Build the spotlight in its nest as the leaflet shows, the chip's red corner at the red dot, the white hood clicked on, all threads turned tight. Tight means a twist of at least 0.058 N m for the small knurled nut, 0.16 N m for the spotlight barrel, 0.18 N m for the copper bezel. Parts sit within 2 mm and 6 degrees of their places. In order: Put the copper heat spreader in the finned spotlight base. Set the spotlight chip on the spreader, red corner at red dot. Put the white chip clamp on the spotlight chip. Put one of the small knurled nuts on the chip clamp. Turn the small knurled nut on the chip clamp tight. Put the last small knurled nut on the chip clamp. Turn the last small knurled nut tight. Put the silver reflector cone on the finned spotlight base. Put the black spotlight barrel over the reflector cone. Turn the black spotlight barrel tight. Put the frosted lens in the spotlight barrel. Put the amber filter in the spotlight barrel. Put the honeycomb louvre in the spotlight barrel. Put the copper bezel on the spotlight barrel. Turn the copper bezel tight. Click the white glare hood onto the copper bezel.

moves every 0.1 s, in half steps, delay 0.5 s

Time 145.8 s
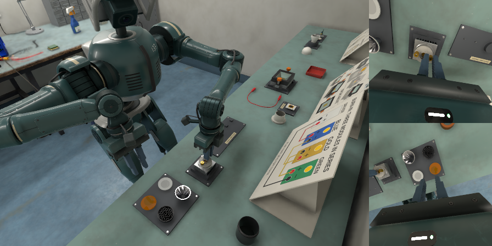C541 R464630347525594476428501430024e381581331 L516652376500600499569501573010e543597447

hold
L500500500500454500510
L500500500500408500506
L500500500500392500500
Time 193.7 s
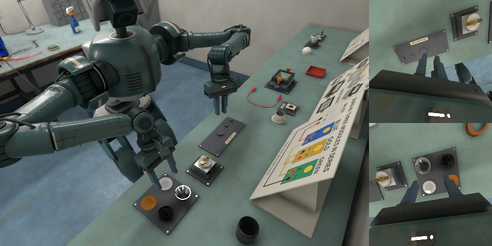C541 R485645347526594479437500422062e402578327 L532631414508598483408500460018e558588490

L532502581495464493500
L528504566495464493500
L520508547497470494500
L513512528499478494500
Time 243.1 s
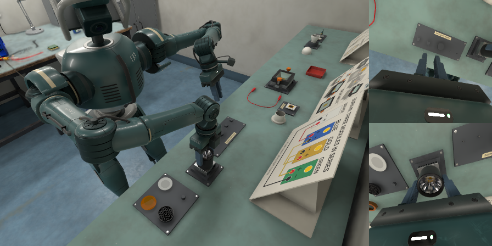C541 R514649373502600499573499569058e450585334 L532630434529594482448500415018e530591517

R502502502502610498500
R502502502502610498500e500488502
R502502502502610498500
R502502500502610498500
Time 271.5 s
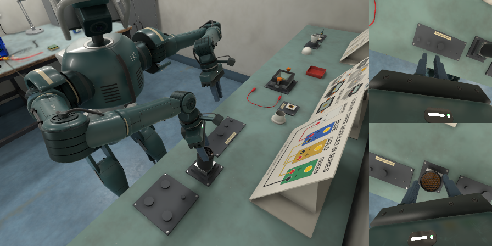C541 R515641373534594496490500401060e441575327 L532630434529594482448500415018e530591517

R452504412501504508500
R449512409503504510500
R447516409503506512500
R449520407501506512500e440510477
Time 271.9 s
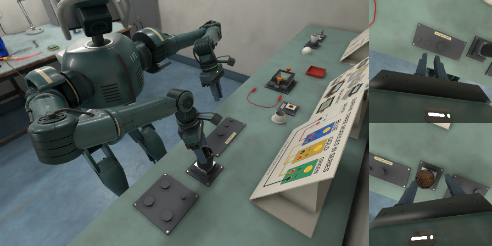C541 R512636366533594496489499401071e437574324 L532630434529594482448500415018e530591517

R451522409503506512500e446510481
R452524412503506512500e450514484
R450528411502506514500e455518486
R450530411502506514500e459518489
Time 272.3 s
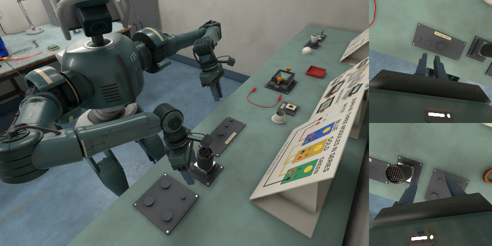C541 R501638347526596497486500401071e422576316 L532630434529594482448500415018e530591517

R450534413503508512500e467518492
R452538415501508512500e472516495
R456540418501506512500e480518496
R462542429503504510500e488518497
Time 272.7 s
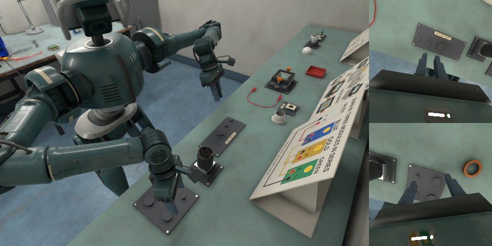C541 R490643327517598497482501402071e410578311 L532630434529594482448500415018e530591517

R469542444503504510500
R480536465501504508500
R490528485500504504500
R497516496500502502500
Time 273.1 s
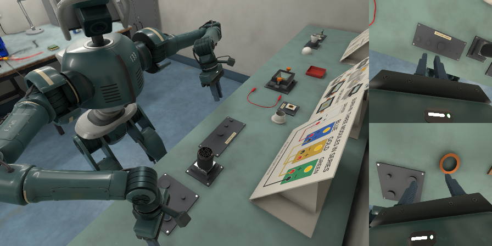C541 R480651308507600498476500403071e402582309 L532630434529594482448500415018e530591517

hold
R500500500
hold
hold
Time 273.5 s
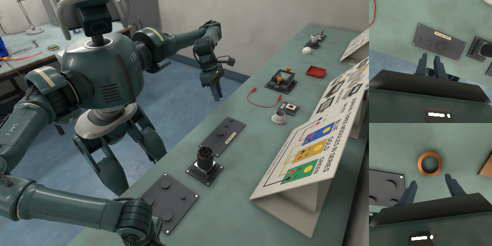C541 R474659297501600500473501404071e401586309 L532630434529594482448500415018e530591517

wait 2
R519504492
R536508486
R538514487498500500500
R530516490
R515522494
R504524499500500498500
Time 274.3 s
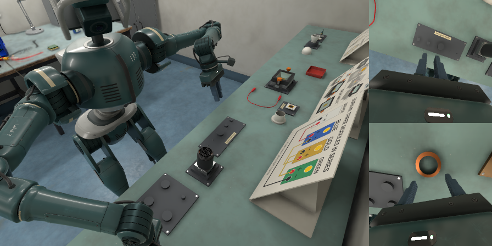C541 R473660297500600500473500404071e402587309 L532630434529594482448500415018e530591517

R500516500
hold
hold
R500500500500500500482
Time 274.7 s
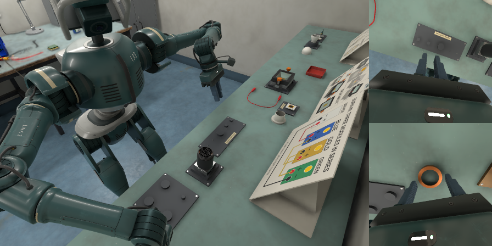C541 R481663294500600500473500404071e410589310 L532630434529594482448500415018e530591517

hold
hold
hold
hold
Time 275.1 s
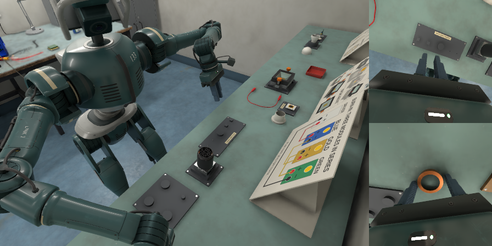C541 R481666294501600500473500404071e410591310 L532630434529594482448500415018e530591517

R500500500500500500493
R500500500500500500504
hold
hold
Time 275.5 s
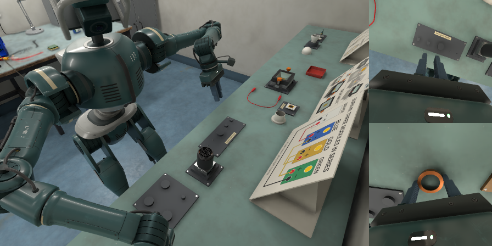C541 R481666294501600500473500404059e410591310 L532630434529594482448500415018e530591517

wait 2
R500480502
R503460506
R509444527
R516436550500498500500
R522438569500496500500
R524448582500496502500e519466508
R525458590500494502500e525468511
R527464592502494500500
R529470594502494500500
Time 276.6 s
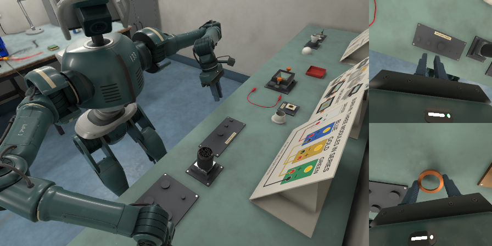C541 R482659297501600500473500404059e409588310 L532630434529594482448500415018e530591517

R529474594502494500500
R529476594500494500500
R528478596500494500500
R528482596500494500500
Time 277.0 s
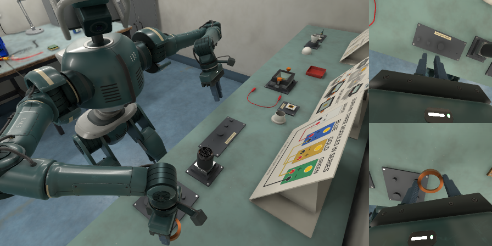C541 R487647314501600499476499403059e413580311 L532630434529594482448500415018e530591517

R528486596502494500500e556482533
R528488596502494500500
R529490594500494500500
R526498586500494500500
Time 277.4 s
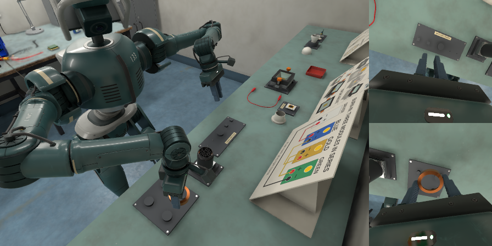C541 R493641335501600500481500402059e421577315 L532630434529594482448500415018e530591517

R521502571500494500500
R514508548
R511510528502498500500
R504508513
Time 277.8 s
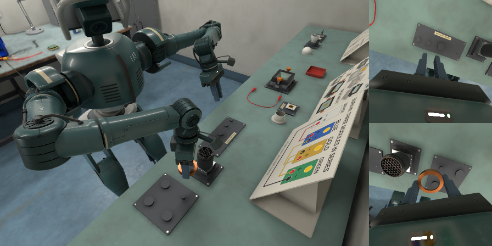C541 R500637356500600500485500401059e433573322 L532630434529594482448500415018e530591517

hold
hold
hold
hold
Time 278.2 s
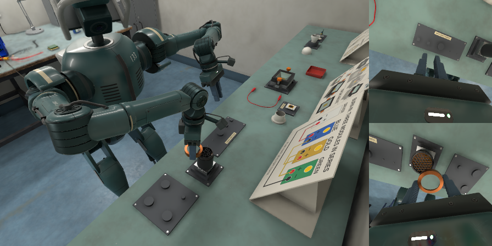C541 R504638372500600499489499401059e443573330 L532630434529594482448500415018e530591517

hold
hold
R516500498
R531502498498500498500
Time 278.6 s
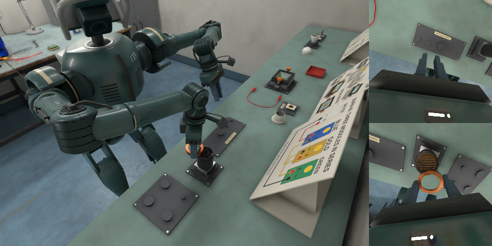C541 R505639374500600500489500401059e444573330 L532630434529594482448500415018e530591517

R538502499
R539504497
R529506497
R514506500
R504504500
R502502498500500498500
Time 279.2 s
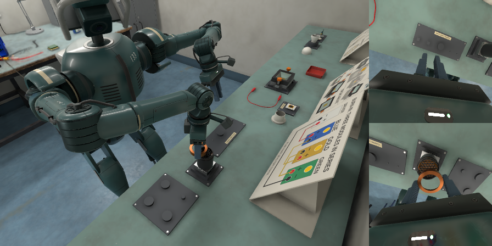C541 R509639373500600500489500401059e446574332 L532630434529594482448500415018e530591517

hold
R500500500
hold
hold
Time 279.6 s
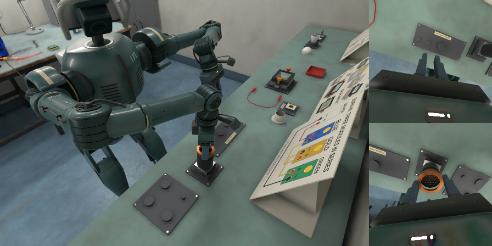C541 R514640373500600500489500401059e450576335 L532630434529594482448500415018e530591517

hold
R498502500
R498504502
hold
R500504500
hold
R500506500
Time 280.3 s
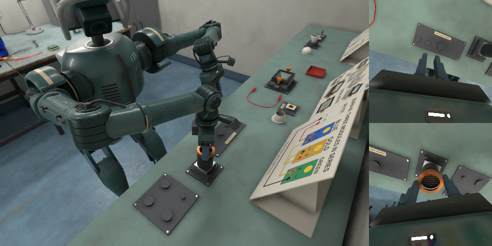C541 R514640373501600500489500401059e450576335 L532630434529594482448500415018e530591517

R500508500
R500508500
R500506500
R500504500
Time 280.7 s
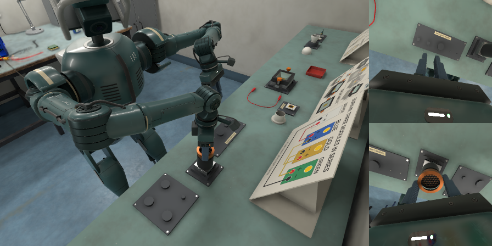C541 R514641373501600500489500401059e450576335 L532630434529594482448500415018e530591517

R500504500
R500500500
hold
hold
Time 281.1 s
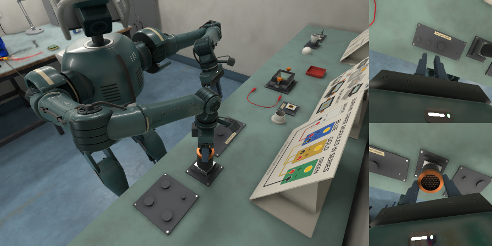C541 R514643373501600500489500401059e450577335 L532630434529594482448500415018e530591517

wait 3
R500500500500538500500
R500502500500578500500
R500502500500594500500
R500502500500594500500
R500502500500594500500
R498502500500594500500
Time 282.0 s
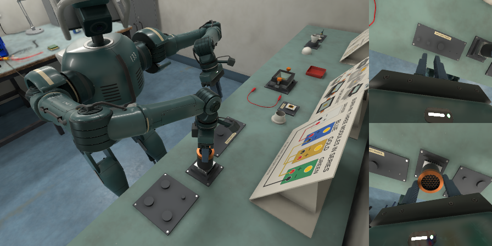C541 R514643373501600500486500401059e450577335 L532630434529594482448500415018e530591517

R498502500500594500500
R500502500500592500500
R500502500500592500500
R500502500500588500500e501482508
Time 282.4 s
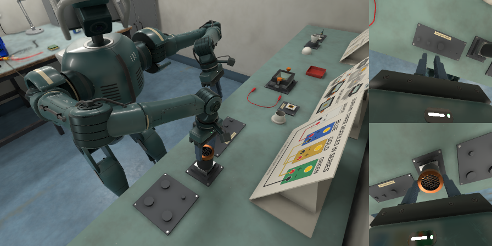C541 R514643373501600500425501434059e450575336 L532630434529594482448500415018e530591517

R498502500500554500500
R498502500500518500500
hold
hold
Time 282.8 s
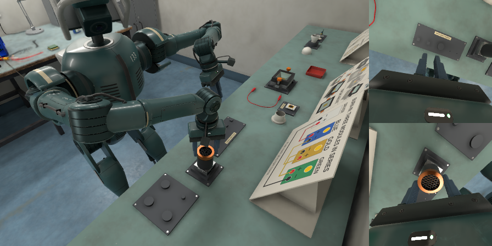C541 R514643373501600499400501498059e450573337 L532630434529594482448500415018e530591517

R500502498500454500510
R500502498500408502508
R500500500500392500500
R500498500500390500500
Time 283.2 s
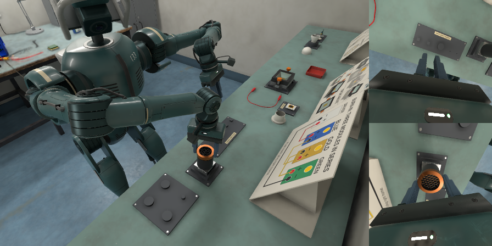C541 R514643373501600499405501531059e450570338 L532630434529594482448500415018e530590517

R500498500500390500500
R502500500500392500500
R500500500500392500500
R500500500500392500500
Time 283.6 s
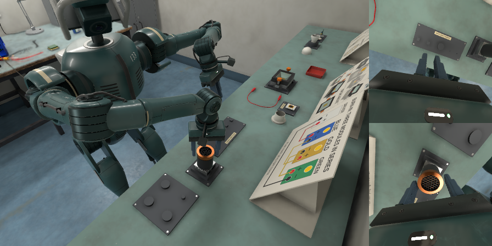C541 R514643373500600499401500488067e450572337 L532630434529594482448500415018e530591517

R500500502500392500500
R500500500500392500500
R500500500500390500500e498506498
R500502500500392500500
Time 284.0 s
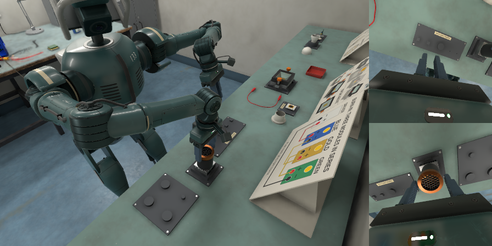C541 R514643373501600499442500418067e450576335 L532630434529594482448500415018e530590517

R500500500500392500500
R500500500500392500500
R500500500500392500500
R500500500500390500500
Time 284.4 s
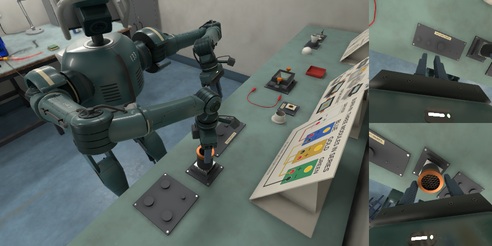C541 R514643373501600500521500402067e450579334 L532630434529594482448500415018e530590517

R500500500500390500500
R500500500500392500500
R500500500500392500500
R500500500500392500500e500500500
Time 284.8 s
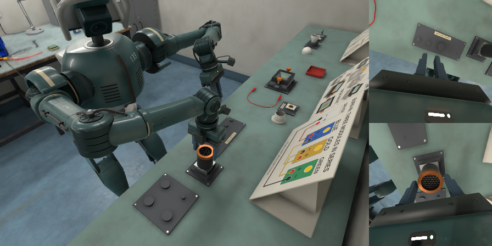C541 R514643373501600500586499449067e450581334 L532630434529594482448500415018e530591517

R500500500500392500500
R502500502500390500500
R500500500500390500500
R500500500500406500486
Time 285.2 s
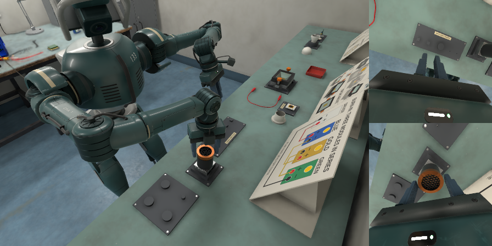C541 R514643373501600500596499529067e450583333 L532630434529594482448500415018e530591517

R500500500500484500500
R500500500500566500500
R500500500500604500500
R500500500500610500500
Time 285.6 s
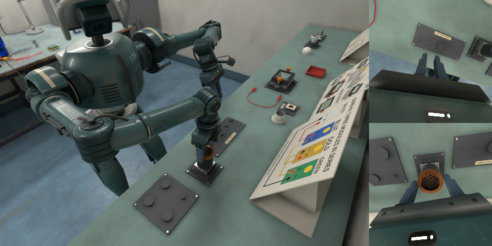C541 R514643373501600500543499590067e450584333 L532630434529594482448500415018e530591517

R500502500500610502493
R500502500500610500504e503488504
R500502500500608500500
R500502500500608500500
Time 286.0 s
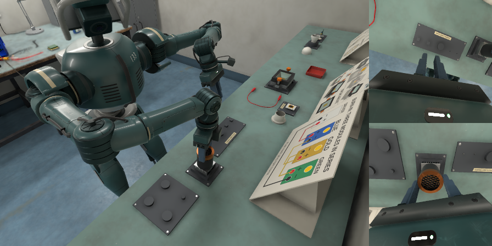C541 R514643373501600500549499587059e450585333 L532630434529594482448500415018e530591517

R500502500500610500500
R500502500500610500500
R500502500500610500500
R500502500502610500500
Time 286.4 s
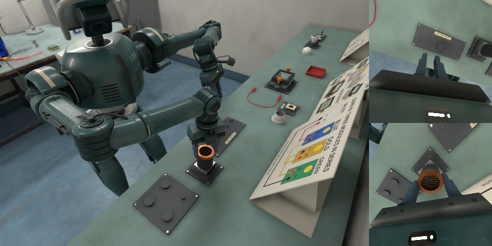C541 R514643373501600500597499522059e450583334 L532630434529594482448500415018e530591517

R500502500502608500500e501486504
R500502500500608500500
R500502500500610500500
R500502500500610500500
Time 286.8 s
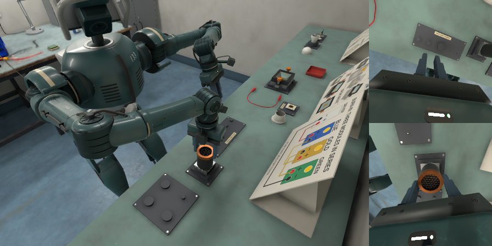C541 R514643373501600500582499443059e450581334 L532630434529594482448500415018e530591517

R500502500500610500500
R500502500500610500500
R500502500500610500500
R500502500500608500500
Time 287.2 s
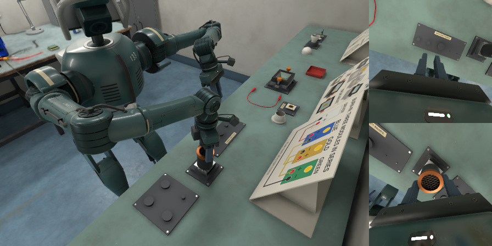C541 R514643373501600500514499401059e450579335 L532630434529594482448500415018e530591517

R500502500500608500500
R500502500500610500500e499482506
R500502500500610500500
R500502500500602500500
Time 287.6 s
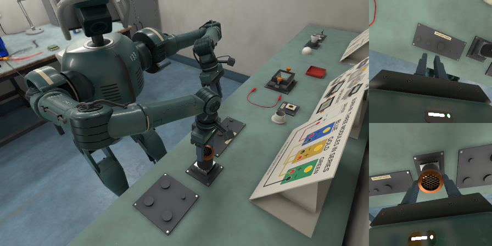C541 R514643373501600499436500424059e450576335 L532630434529594482448500415018e530591517

R500502500500564500500
hold
hold
hold
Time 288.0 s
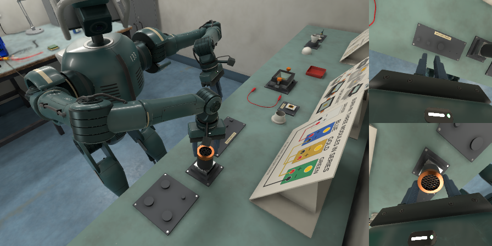C541 R514643373500600499400500496059e450573337 L532630434529594482448500415018e530591517

R500502500500454500510
R500502500500408500508
R500500498500390500500
R500498498500390500500
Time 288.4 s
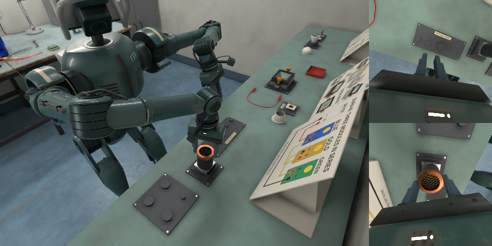C541 R514643373500600499406500534059e450571338 L532630434529594482448500415018e530591517

R500500500500390500500
R500500502500390500500
R502500500500390500500
R500500500500392500500
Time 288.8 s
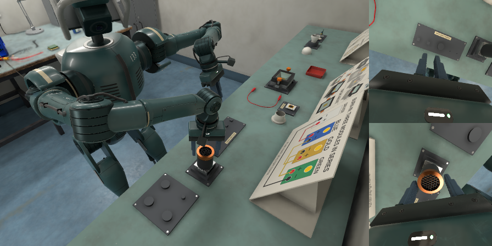C541 R514643373500600499400500491067e450573337 L532630434529594482448500415018e530591517

R500500500500392500500e498504498
R500500500500390500500
R500500500500390500500
R500500500500392500500
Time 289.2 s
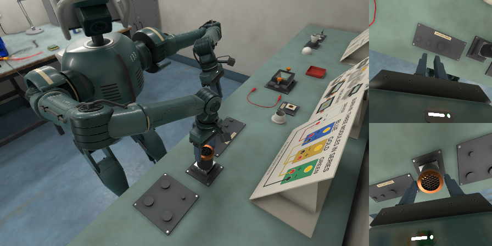C541 R514643373501600499441500420067e450576335 L532630434529594482448500415018e530590517

R500500500500392500500
R500500500500390500500
R500500500500390500500
R500500500500390502500
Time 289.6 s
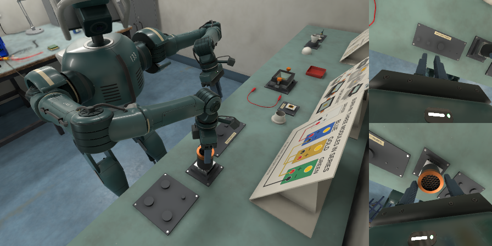C541 R514643373501600499519499402067e450578335 L532630434529594482448500415018e530591517

R500500500500390500500
R500500502500392500500
R500500500500392500500
R502500500500390500500
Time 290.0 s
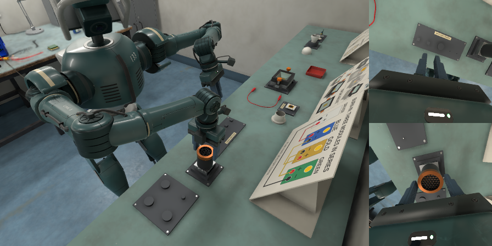C541 R514643373501600500585499448067e450581334 L532630434529594482448500415018e530591517

R500500500500390500500e500500500
R500500500500390500500
R500500500498390500500
R500500500498406500486
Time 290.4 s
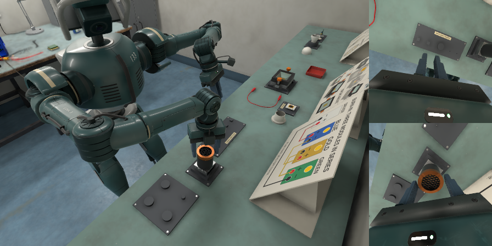C541 R514643373501600500596499528067e450583333 L532630434529594482448500415018e530591517

R500500500500484500500
R500500500500566500500
R500500500500602500500
R500500500500610500500
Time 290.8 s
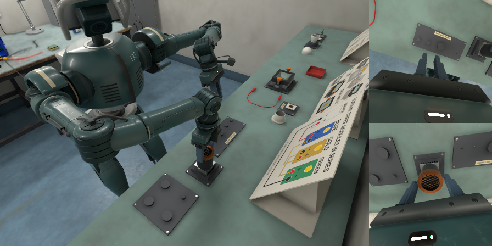C541 R514643373501600500544499590067e450584333 L532630434529594482448500415018e530591517

R500502500502610500493
R500502502500610500500e500488502
R500502502500610500500
R500502500500610500504
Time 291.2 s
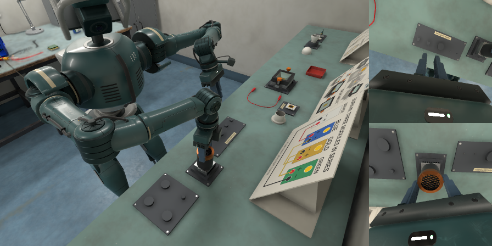C541 R514643373501600500549500587059e450585333 L532630434529594482448500415018e530591517

R500502500500608500500
R500502500500608500500
R500502500500610500500
R500502500500610498500
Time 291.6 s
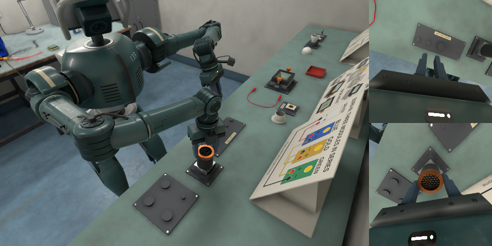C541 R514643373501600499597499522059e450583334 L532630434529594482448500415018e530591517

R500502500500610498500
R500502500500610500500e500484504
R500502500500610500500
R500502500500608500500
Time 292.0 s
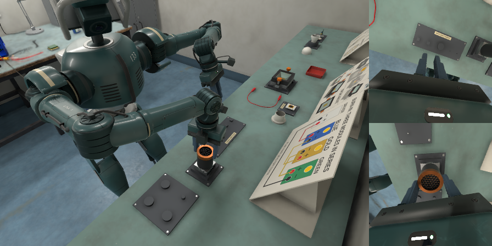C541 R514643373501600500582499443059e450582334 L532630434529594482448500415018e530591517

R500502500500608500500
R500502498500610500500
R500502498500610500500
R500502498500610500500
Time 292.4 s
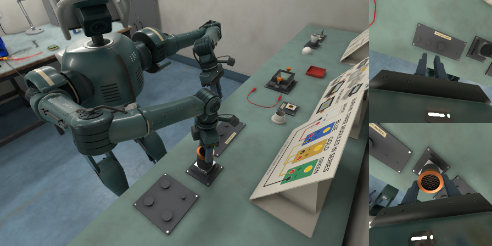C541 R514643373501600500513500401059e450579334 L532630434529594482448500415018e530591517

R500502500500610500500
R500502500500610500500
R500502498500608500500e501482508
R500502498500602500500
